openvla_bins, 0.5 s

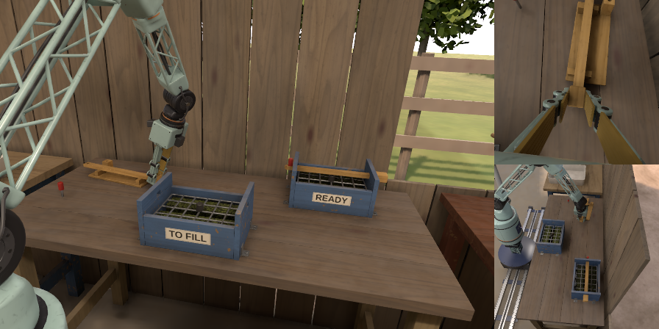R -356 45 1298, -36 82 45, 34 -33 88, 35. Base. Camera 580, 4 -93 -37

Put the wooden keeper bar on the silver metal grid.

189 107 90 127 126 128 35 128 128 128
